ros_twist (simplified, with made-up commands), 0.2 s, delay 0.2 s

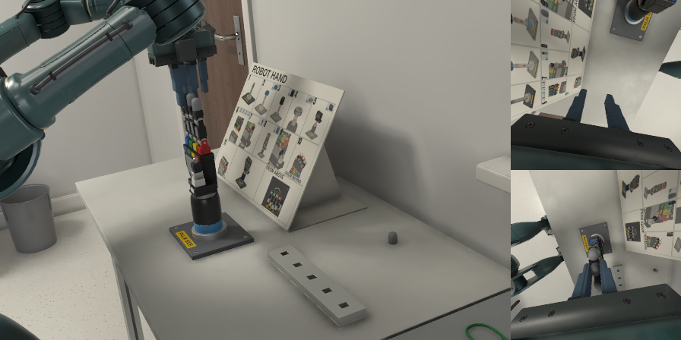R 455 -58 290, 1 0 -100, 99 -16 1, 16. L 574 136 255, 1 0 -100, -99 17 -1, 34. Base. Camera -57 -1090 567, 50 79 -36, 82 -56 -10

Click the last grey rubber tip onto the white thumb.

right_twist: {linear: {x: -0.003, y: 0.001, z: 0.000}, angular: {x: 0.00, y: 0.00, z: 0.00}}
right_gripper: {position: 0.036}
left_twist: {linear: {x: 0.000, y: 0.000, z: 0.000}, angular: {x: 0.00, y: 0.00, z: 0.00}}
left_gripper: {position: 0.034}
cmd_vel: {linear: {x: 0.000, y: 0.000}, angular: {z: 0.00}}
